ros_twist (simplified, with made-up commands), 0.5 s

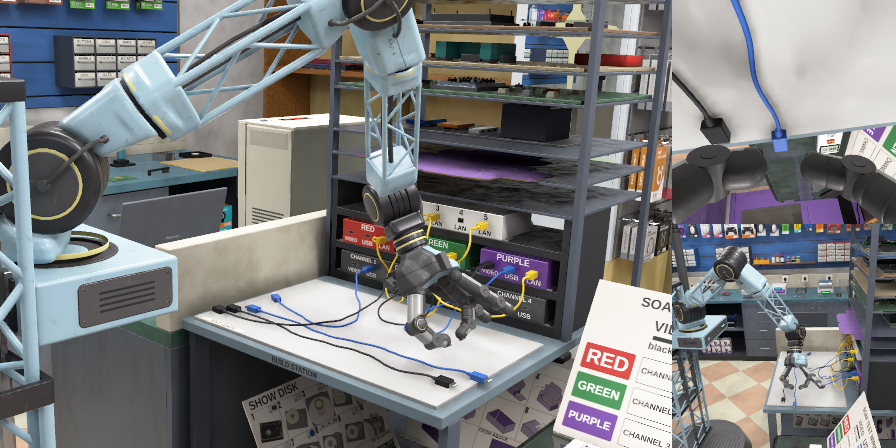R 677 -234 64, 6 -53 -84, 99 -8 12, 22, tips 0 -23 158, 30 125 156, 0 21 160, -30 125 157. Base. Camera -443 -998 579, 71 67 -23, 69 -72 3

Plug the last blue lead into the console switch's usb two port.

twist: {linear: {x: -0.002, y: -0.027, z: -0.020}, angular: {x: 0.01, y: -0.01, z: -0.02}}
gripper: {position: 0.021}
thumb: {thumb_x: 0.000, thumb_y: 0.000, thumb_z: 0.000}
index: {index_x: 0.000, index_y: 0.000, index_z: 0.000}
middle: {middle_x: 0.000, middle_y: 0.000, middle_z: 0.000}
ring: {ring_x: 0.000, ring_y: 0.000, ring_z: 0.000}
cmd_vel: {linear: {x: 0.000, y: 0.000}, angular: {z: 0.000}}
